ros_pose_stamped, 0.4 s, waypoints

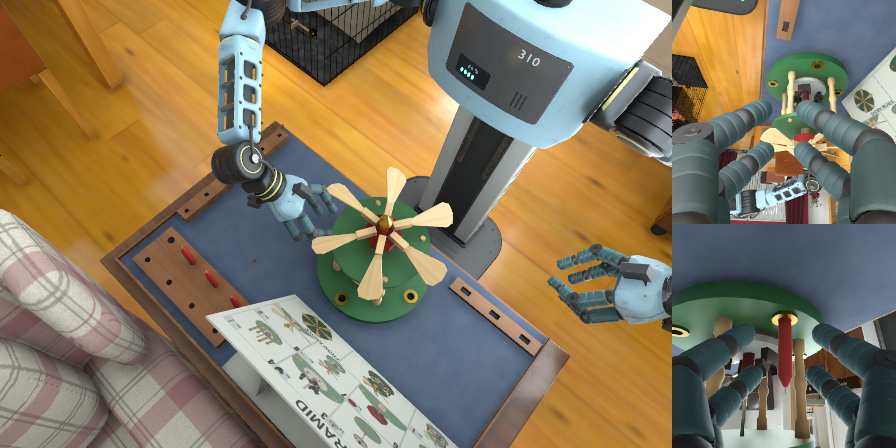R 445 -102 89, -35 53 -77, -83 -56 0, 40, tips 19 -28 131, 19 28 131, -19 26 131, -19 -25 131. L 330 288 266, 6 -62 -78, 99 15 -5, 17, tips 18 16 131, 19 -16 131, -19 -15 131, -19 16 131. Base. Camera 727 169 884, -34 -28 -90, -68 73 3
right_pose: {position: {x: 0.4451, y: -0.1018, z: 0.0892}, orientation: {x: -0.831, y: 0.444, z: 0.297, w: 0.159}}
right_gripper: {position: 0.0403}
right_thumb: {thumb_x: 0.0186, thumb_y: -0.0284, thumb_z: 0.1314}
right_index: {index_x: 0.0186, index_y: 0.0281, index_z: 0.1308}
right_middle: {middle_x: -0.0186, middle_y: 0.0256, middle_z: 0.1313}
right_ring: {ring_x: -0.0186, ring_y: -0.0254, ring_z: 0.1311}
left_pose: {position: {x: 0.3301, y: 0.2875, z: 0.2657}, orientation: {x: 0.608, y: 0.723, z: -0.231, w: 0.233}}
left_gripper: {position: 0.0167}
left_thumb: {thumb_x: 0.0182, thumb_y: 0.0164, thumb_z: 0.1309}
left_index: {index_x: 0.0186, index_y: -0.0164, index_z: 0.1314}
left_middle: {middle_x: -0.0186, middle_y: -0.0155, middle_z: 0.1306}
left_ring: {ring_x: -0.0186, ring_y: 0.0159, ring_z: 0.1309}
base: {forward: 0.0000, left: 0.0000, turn_left: 0.000}

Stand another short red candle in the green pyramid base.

right_pose: {position: {x: 0.5038, y: -0.1639, z: 0.1055}, orientation: {x: -0.738, y: 0.609, z: 0.228, w: 0.181}}
right_gripper: {position: 0.0361}
right_thumb: {thumb_x: 0.0186, thumb_y: -0.0268, thumb_z: 0.1312}
right_index: {index_x: 0.0186, index_y: 0.0259, index_z: 0.1308}
right_middle: {middle_x: -0.0186, middle_y: 0.0258, middle_z: 0.1316}
right_ring: {ring_x: -0.0186, ring_y: -0.0251, ring_z: 0.1309}
left_pose: {position: {x: 0.3301, y: 0.2874, z: 0.2657}, orientation: {x: 0.608, y: 0.723, z: -0.231, w: 0.233}}
left_gripper: {position: 0.0163}
left_thumb: {thumb_x: 0.0182, thumb_y: 0.0165, thumb_z: 0.1309}
left_index: {index_x: 0.0186, index_y: -0.0163, index_z: 0.1315}
left_middle: {middle_x: -0.0186, middle_y: -0.0156, middle_z: 0.1305}
left_ring: {ring_x: -0.0186, ring_y: 0.0160, ring_z: 0.1309}
base: {forward: 0.0000, left: -0.0001, turn_left: 0.000}
